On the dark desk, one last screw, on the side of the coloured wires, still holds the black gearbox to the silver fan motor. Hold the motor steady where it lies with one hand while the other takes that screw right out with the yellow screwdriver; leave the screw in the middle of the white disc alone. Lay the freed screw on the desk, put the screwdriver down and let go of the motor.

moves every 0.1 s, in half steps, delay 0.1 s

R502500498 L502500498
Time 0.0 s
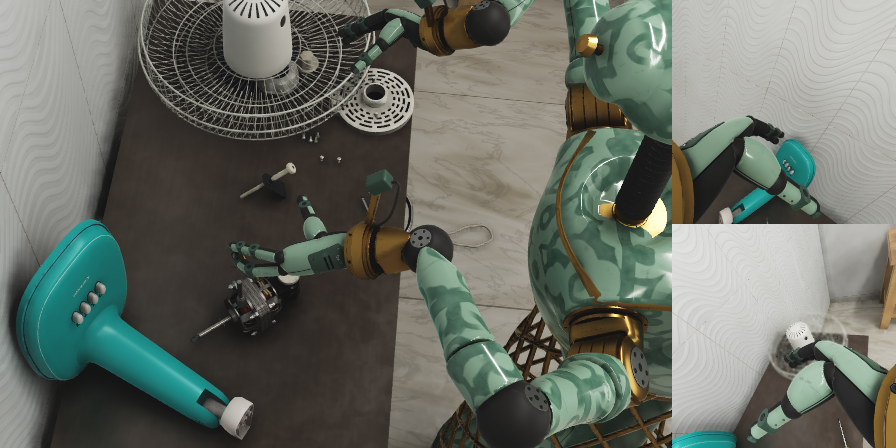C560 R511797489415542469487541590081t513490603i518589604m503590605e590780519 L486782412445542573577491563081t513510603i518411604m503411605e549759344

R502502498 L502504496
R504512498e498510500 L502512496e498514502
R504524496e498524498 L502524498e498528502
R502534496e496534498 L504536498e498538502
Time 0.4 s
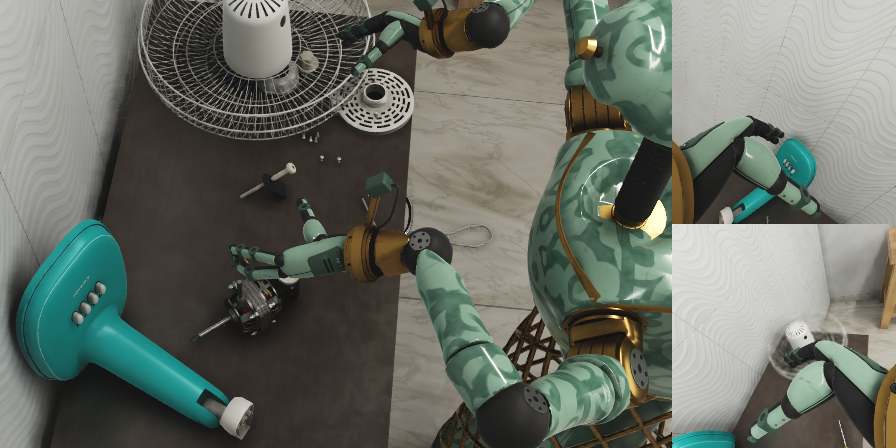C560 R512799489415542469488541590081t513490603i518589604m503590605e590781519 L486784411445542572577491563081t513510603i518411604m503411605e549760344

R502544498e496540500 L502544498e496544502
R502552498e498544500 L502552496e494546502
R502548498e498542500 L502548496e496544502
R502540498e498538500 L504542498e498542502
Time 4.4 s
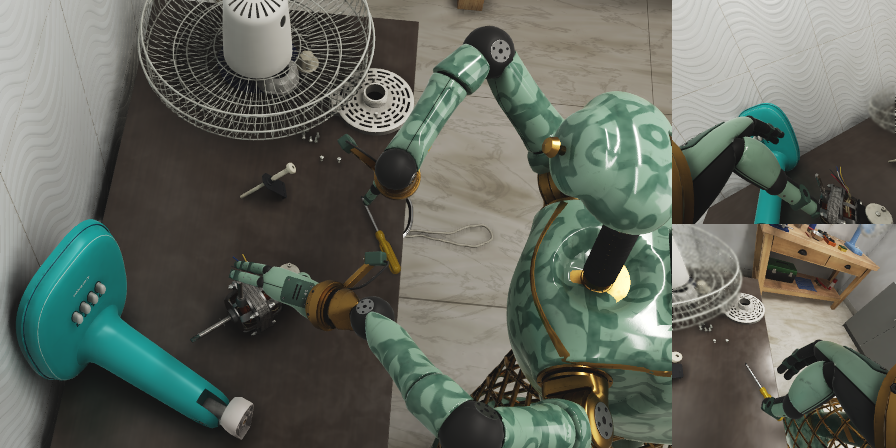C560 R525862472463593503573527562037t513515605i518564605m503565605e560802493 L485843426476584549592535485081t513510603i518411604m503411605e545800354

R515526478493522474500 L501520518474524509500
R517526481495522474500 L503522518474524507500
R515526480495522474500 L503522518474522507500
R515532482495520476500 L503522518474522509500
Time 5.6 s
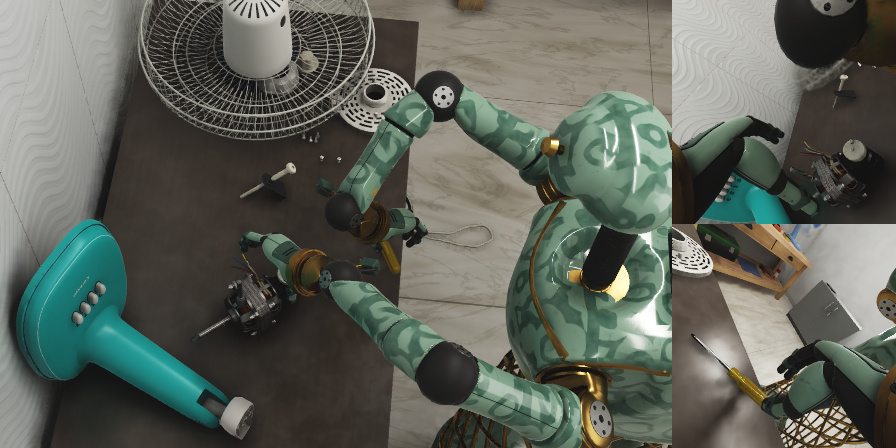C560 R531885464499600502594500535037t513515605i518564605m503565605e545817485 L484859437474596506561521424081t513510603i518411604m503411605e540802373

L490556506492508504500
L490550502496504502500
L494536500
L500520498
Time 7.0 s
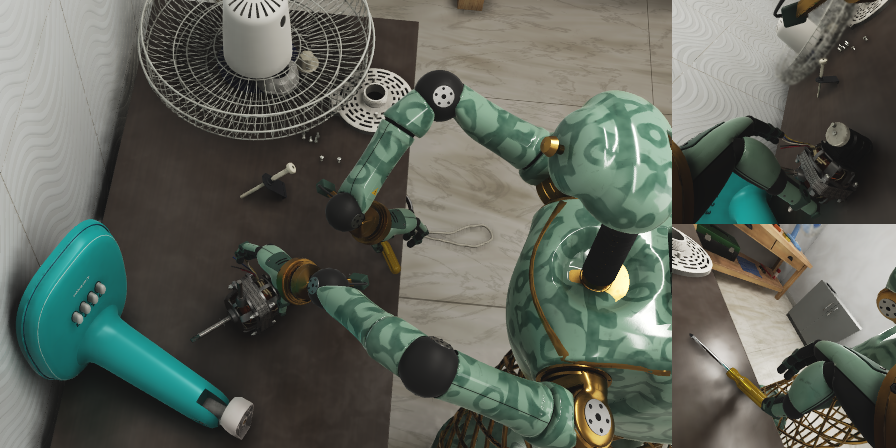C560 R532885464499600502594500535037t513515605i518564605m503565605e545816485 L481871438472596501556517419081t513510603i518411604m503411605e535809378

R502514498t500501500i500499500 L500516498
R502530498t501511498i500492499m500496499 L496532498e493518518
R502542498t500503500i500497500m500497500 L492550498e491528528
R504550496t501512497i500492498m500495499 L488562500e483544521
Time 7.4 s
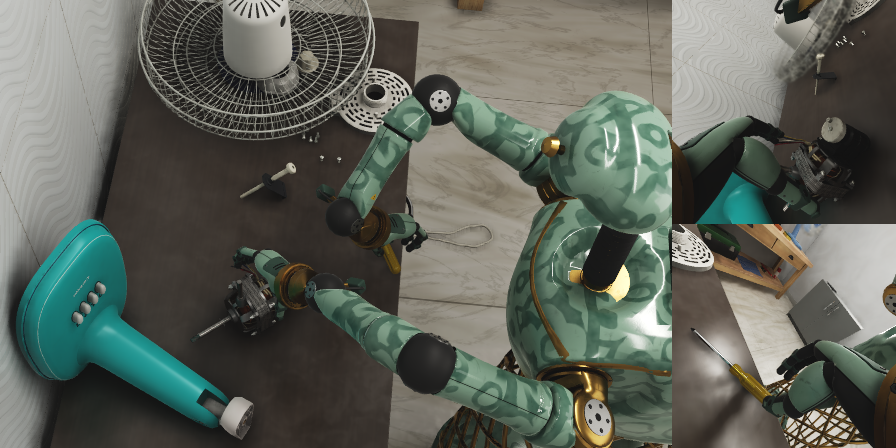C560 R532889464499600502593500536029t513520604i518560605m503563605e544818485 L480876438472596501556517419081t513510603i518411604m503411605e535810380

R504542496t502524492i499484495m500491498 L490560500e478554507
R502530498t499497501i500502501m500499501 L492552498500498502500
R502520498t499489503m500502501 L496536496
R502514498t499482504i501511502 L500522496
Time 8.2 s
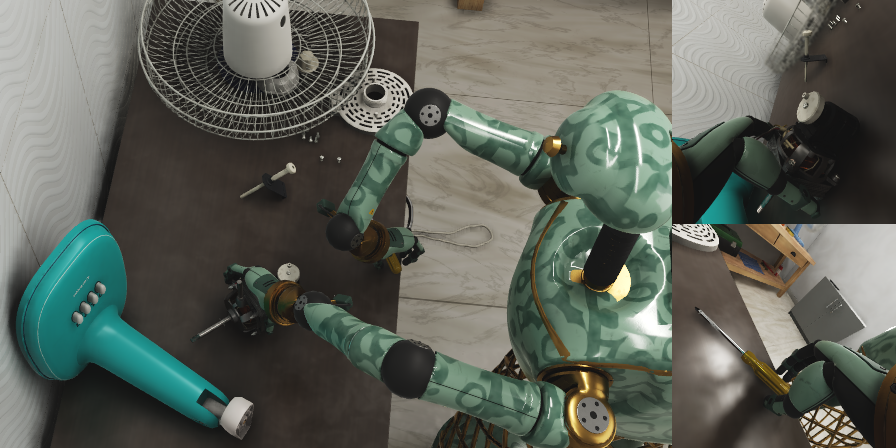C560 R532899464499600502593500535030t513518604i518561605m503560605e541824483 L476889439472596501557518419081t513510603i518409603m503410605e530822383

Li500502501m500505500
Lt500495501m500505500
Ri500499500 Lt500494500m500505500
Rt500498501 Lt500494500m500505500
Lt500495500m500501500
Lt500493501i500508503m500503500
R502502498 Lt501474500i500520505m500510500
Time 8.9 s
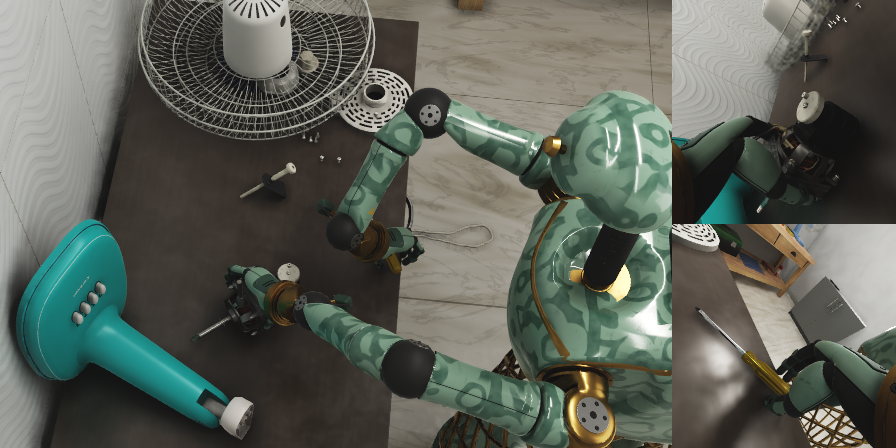C560 R532899464499600502593500535029t512519605i518561605m503560605e541824483 L476889439472596501557518419077t513502604i517408603m503416605e530822383

Lt502458494i499531505m500516499
Lt503452491i499534504m500518499
Rt501497500 Lt503453490i499533503m500518499
Lt504453490i500533503
Lm500518499
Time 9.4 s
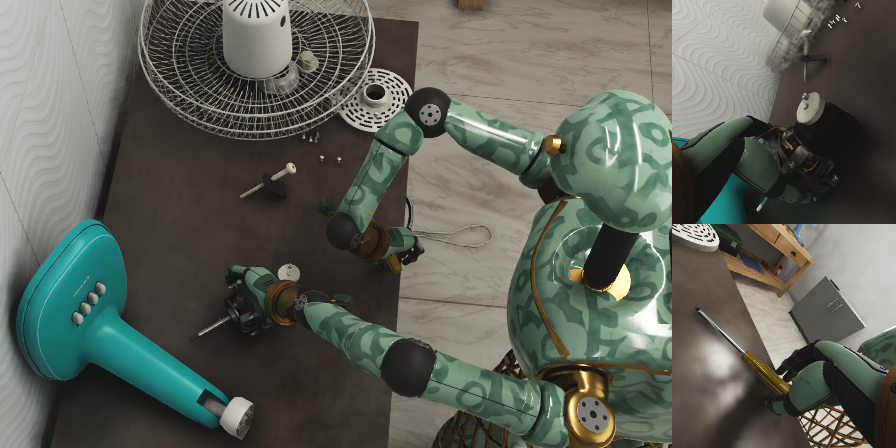C560 R532899464499600502594500535030t512518605i518561605m503560605e541824483 L476889439472596501557517419072t511500605i517413605m503418605e530822383

hold
hold
L506506496
hold
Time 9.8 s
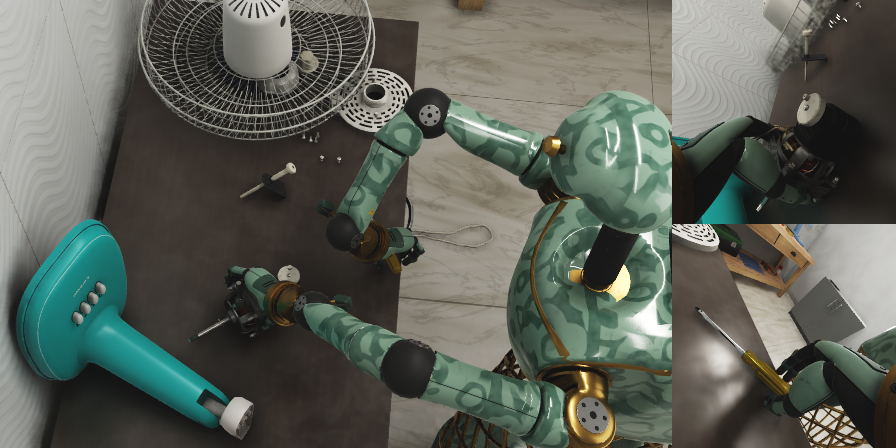C560 R532899464499600502593500536030t513518604i518561605m503560605e541824483 L476889439472596501557518420072t511500605i517414605m503418605e530822383

hold
hold
hold
hold
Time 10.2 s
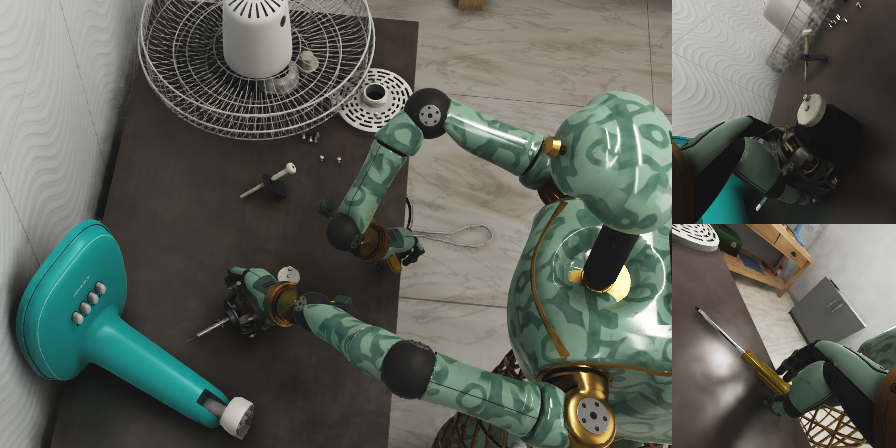C560 R532899463499600502593500536030t513518604i518561605m503560605e541824483 L476889439472596501557518420072t510500605i517414605m503418605e530822383

Rt499497501
L506506500
R500502500
hold
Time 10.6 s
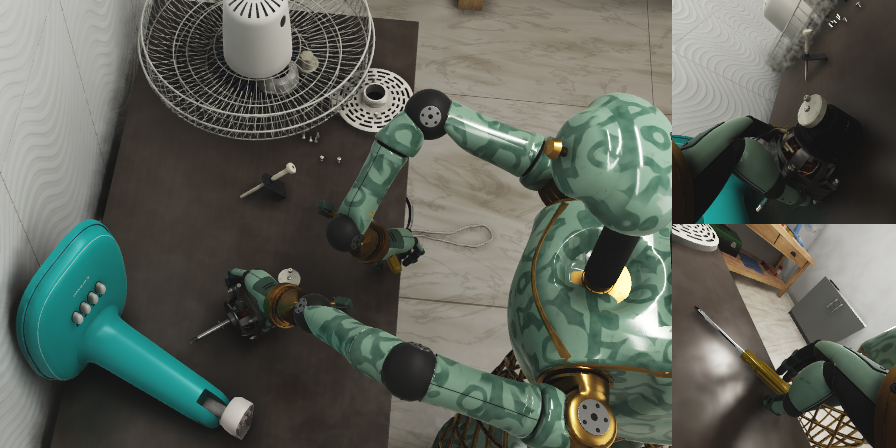C560 R532899463499600502593500535030t514518605i518561605m503560605e541825483 L476889438472596501557518420072t510502604i517416606m503419606e530822383

Rt498498500
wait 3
Rt498499499
hold
hold
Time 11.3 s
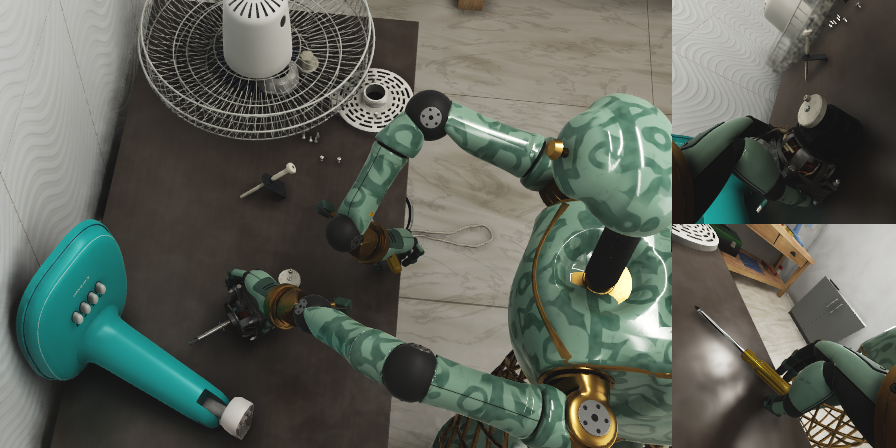C560 R532899463499600502594500535031t513517604i518560605m503560605e541825483 L476889438472596502557518420072t510502604i517417606m503420606e530822383

R502502502
Rt501501500
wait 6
Ri500501500
hold
hold
hold
hold
Rt501501500
Rt501501501
hold
hold
hold
hold
Ri500499500
hold
hold
hold
hold
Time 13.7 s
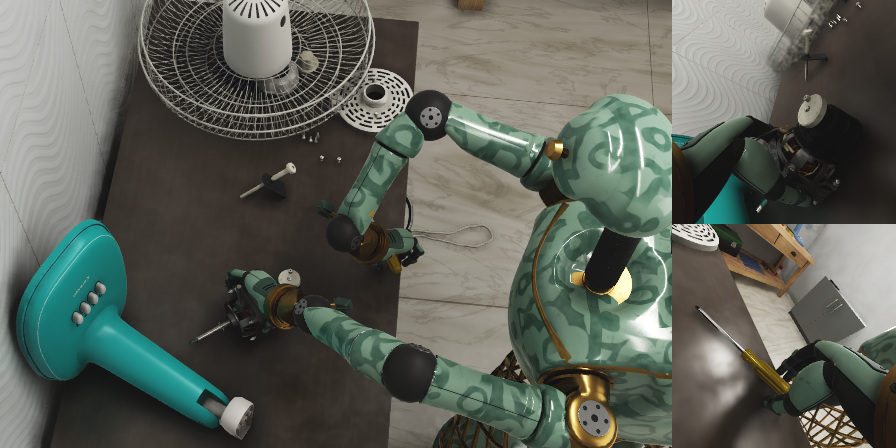C560 R532899463499600502593500536030t513518604i518560605m503560605e541825483 L476889438472596502557518420072t510502604i517417606m503420606e530822383

hold
Rt500500499
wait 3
R502504502i500501500
R502506502
hold
Rt500500501
hold
Ri500502501
hold
hold
Rt499499500
hold
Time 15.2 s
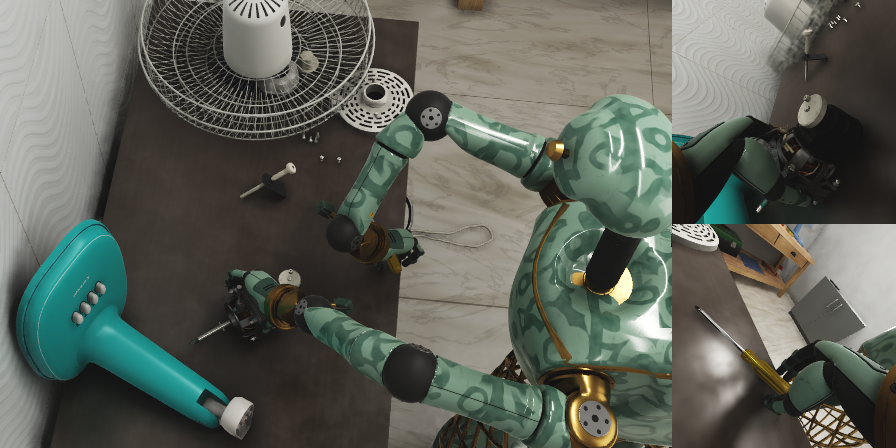C560 R532899463499600502593500536029t513519605i518560605m503560605e541825483 L476889438472596502557518420072t510502604i517417606m503420606e530822383

Rt499498500
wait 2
R502504504
R500500504t500502500i500497500m500497500
R500498504t500505500i500495500m500495500
Ri500494500
Rt500505500i500494500m500495500
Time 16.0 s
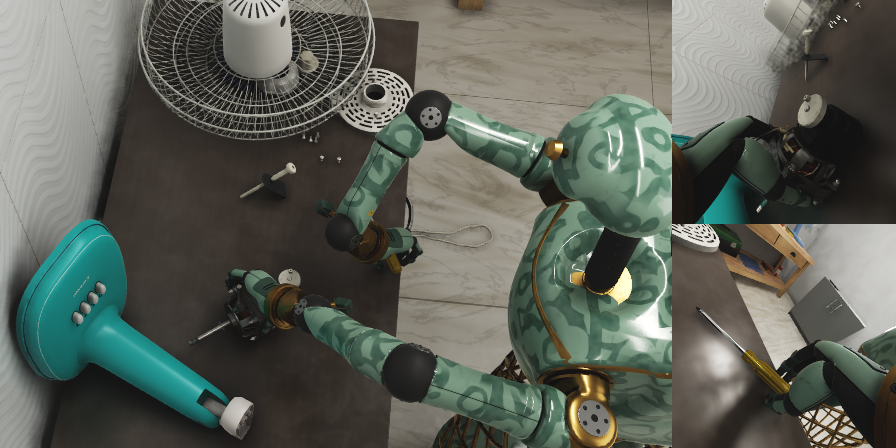C560 R531899463499600502593500536023t513521604i518557605m503557605e541825483 L476889438472596502557518420072t510502604i517417606m503420606e530822383

Rt500504500i500494500m500495500
Rt500504500i500494500m500495500
Rt500499500i500499500m500495500
Rt500501500i500497499m500499500
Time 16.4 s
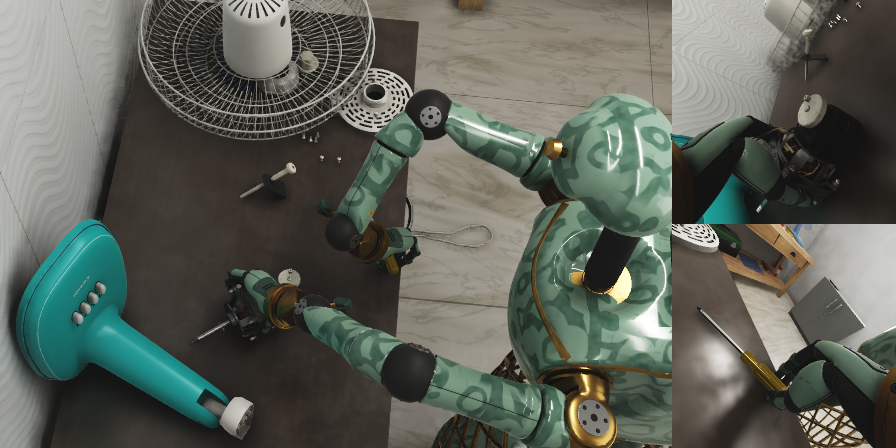C560 R531898463499600502594500535015t513524605i518552606m503552605e541825483 L476889438472596502557518420072t510502604i517417606m503420606e530822383

Rt500507498i500495498
Rt501513497i500492498m500499499
Rt501515496i500491497m500497498
Rm500496498
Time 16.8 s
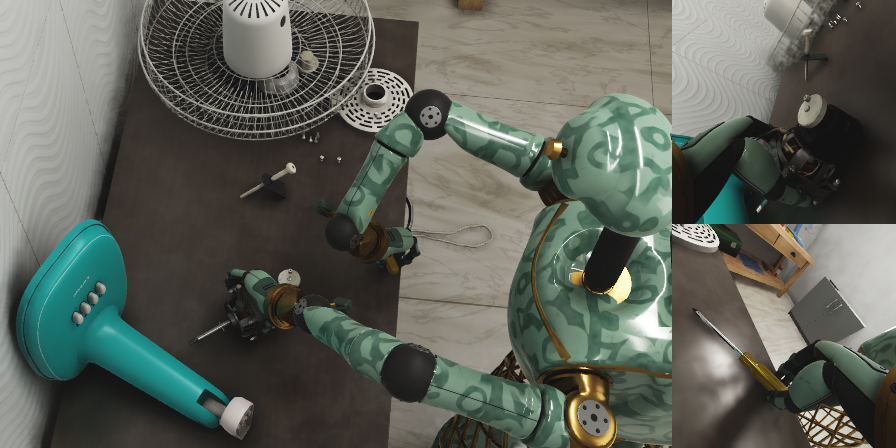C560 R531898463499600502593500535014t512525605i518550606m503552605e541824483 L476889438472596502557518420072t510502604i517417606m503420606e530822383

Ri499491497
Rm500496499
hold
hold
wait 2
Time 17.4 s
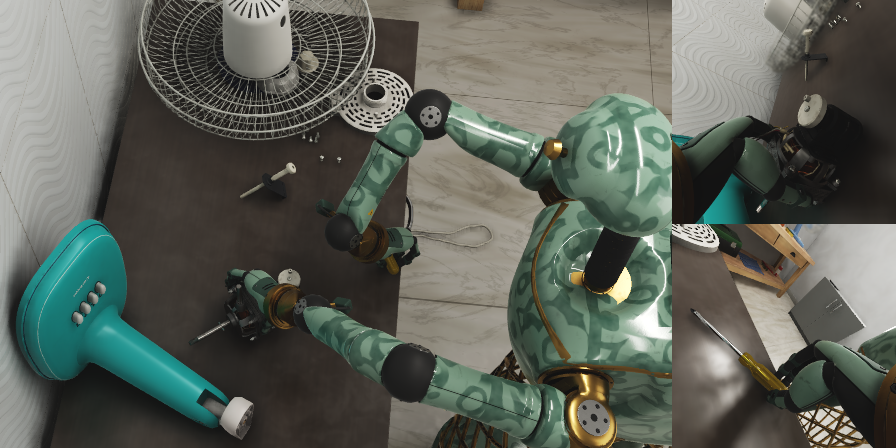C560 R531898463499600502593500535013t512525605i518549605m503551605e541824483 L476889438472596502557518420072t510502604i517417606m503420606e530822383

R502502504
R502502506
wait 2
Rt503514496
R502502502
hold
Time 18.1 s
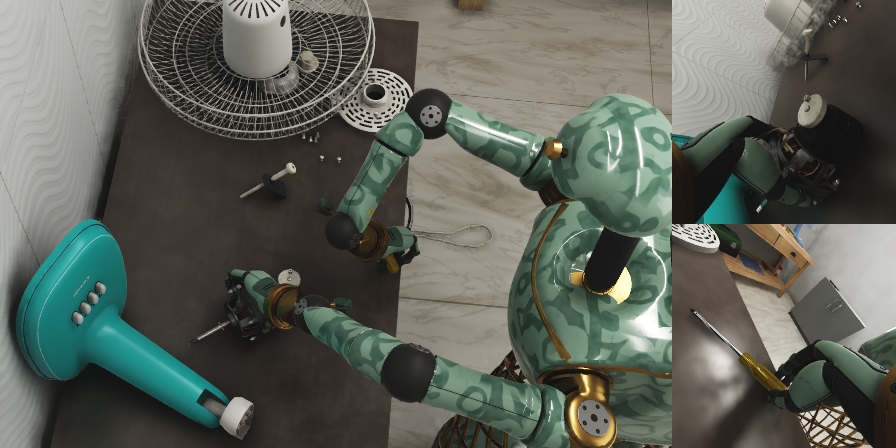C560 R531898464499600502593500535012t512525605i518549605m503551605e541824484 L476889438472596502557518420072t510502604i517417606m503420606e530822383

hold
hold
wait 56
Rt503515496i499493498
hold
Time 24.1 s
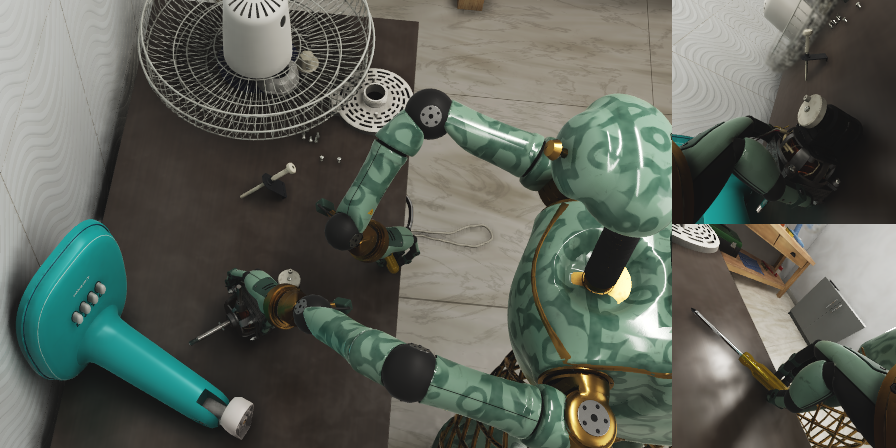C560 R531898464499600502593500536012t513525605i518549605m503551605e541825484 L476889438472596502557518420072t510502604i517417606m503420606e530822383

R502498502
R502490502
R500480504500496500500
R498470504500490500500t501513496i500490497
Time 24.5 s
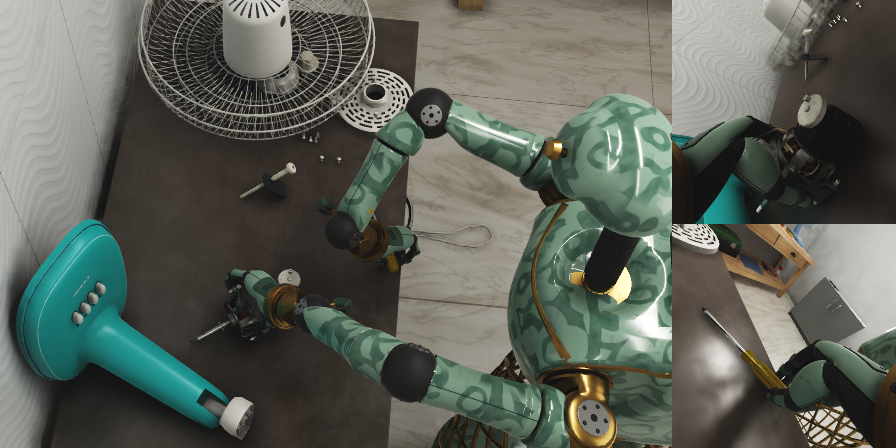C560 R532897464499600502593500535012t514526605i517551606m503551605e542824484 L476889438472596502557518420072t510502604i517417606m503420606e530822383

R496466506500484500500
R492466508500474500500
R490468508500468500500
R490470510500466500500
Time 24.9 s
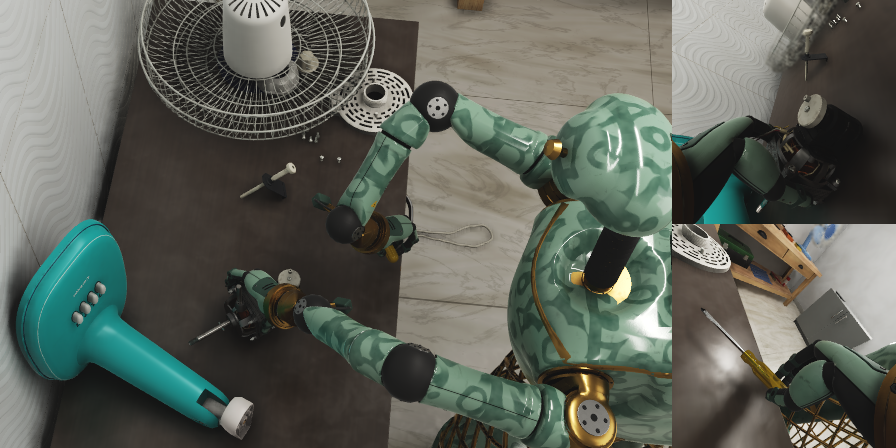C560 R530891465499600502590500544012t514526605i517551606m503551605e543819483 L476889438472596502557518420072t510502604i517417606m503420606e530822383

R490472512500466500500
R490472510500464500500
R488472510500464500500
R488472510500464500500
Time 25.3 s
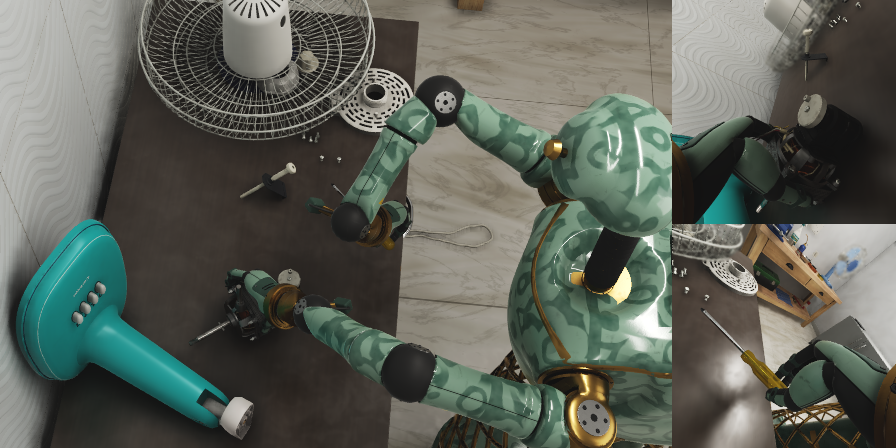C560 R527884466499600502572500569012t514526605i517551606m503551605e544815483 L476889438472596502557518420072t510502604i517417606m503420606e530822383

R490472510500464500500
R490472510500466500500
R490474512500466500500t500513495
R490478512496466500500
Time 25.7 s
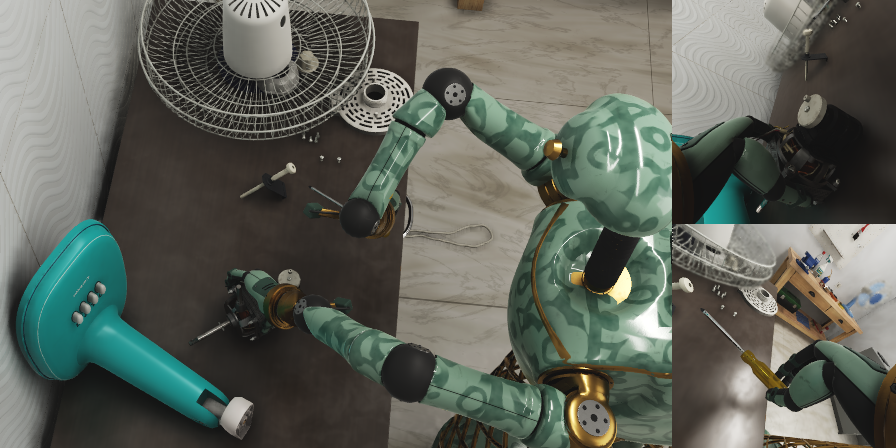C560 R524877468498600501551500586012t514526605i517551606m503551605e547811483 L476889438472596502557518420072t510502604i517417606m503420606e530822383

R490484510492468500500
R490492510488470500500
R490502512482472499500
R490510512476476497500
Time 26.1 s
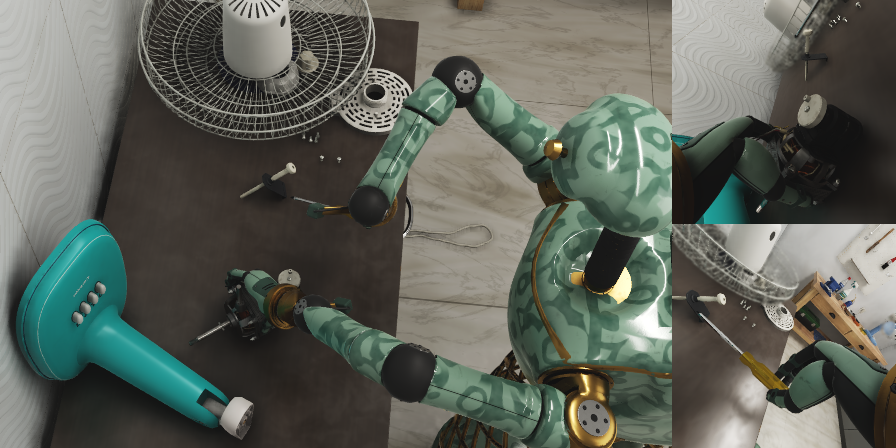C560 R522873470499600495528505596012t513526604i517550606m503551605e550809487 L476889438472596502557518420072t510502604i517417606m503420606e530822383

R492512512474476497500
R492514512474476497500
R492514512474476497500
R492514510474478497500
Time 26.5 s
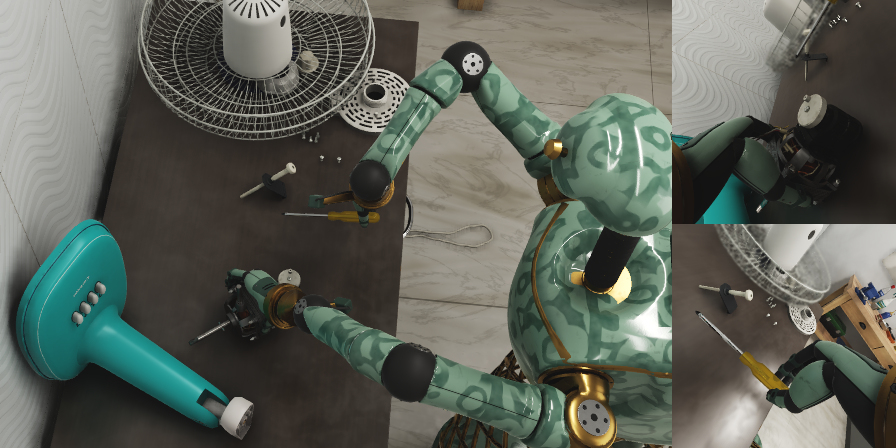C560 R519876471504597477510523597012t513526604i517550606m503551605e554812495 L476889438472596502557518420072t510502604i517417606m503420606e530822383

R490514510474478497500
R490516512474476497500
R492516512474476497500
R492514510474476497500
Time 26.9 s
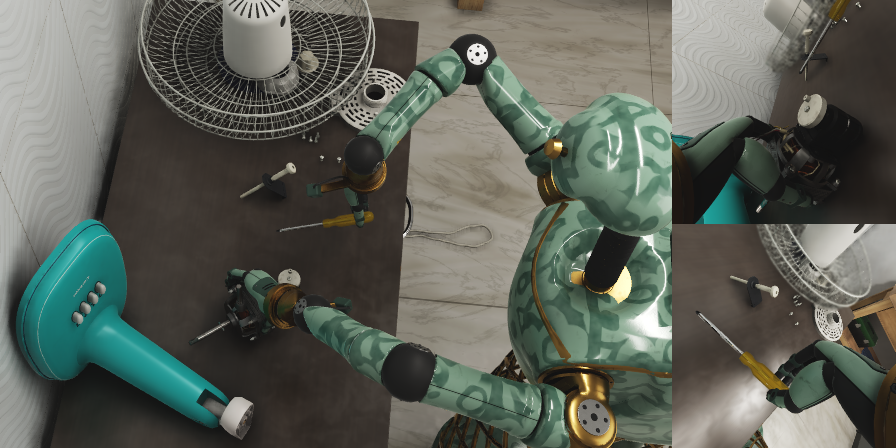C560 R517879473513591459494542591012t513526604i517550606m503551605e557816502 L476889438472596502557518420072t510502604i517417606m503420606e530822383

R490514508474476497500
R490516508474476497500
R490516510474476495500
R490514510474476497500
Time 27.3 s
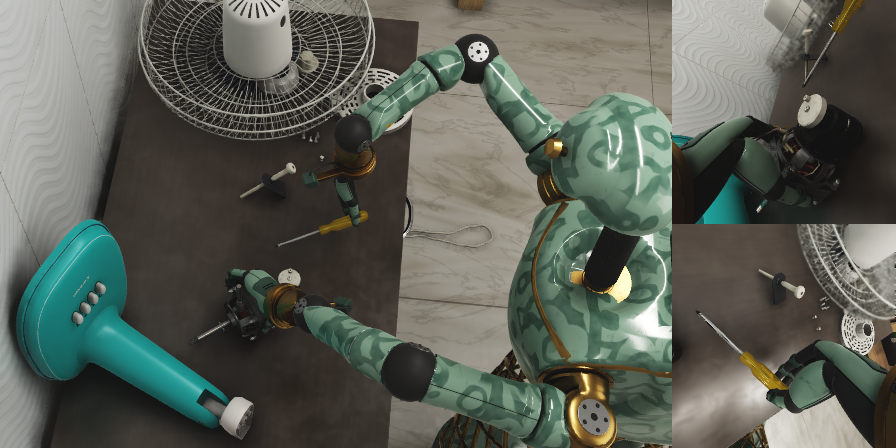C560 R515881474524580445480559578012t513526604i517550606m503551605e559822506 L476889438472596502557518420072t510502604i517417606m503420606e530822383

R490516506474476497500
R490516502478478497500t500513496
R488518498482482497500
R486518490486488498500
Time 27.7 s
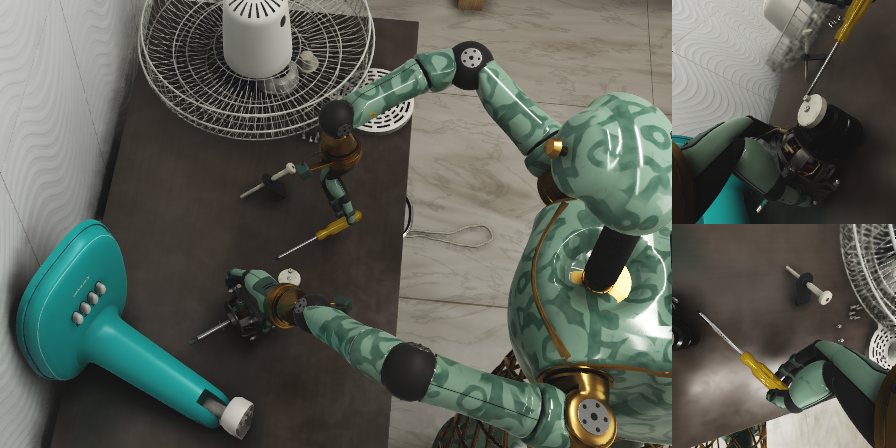C560 R513884475537568437470573561012t513526604i517550606m503551605e557827506 L476889438472596501557518420072t510502604i517417606m503420606e530822383

R489516484492494500500
R493512484
R496508490
R498504496
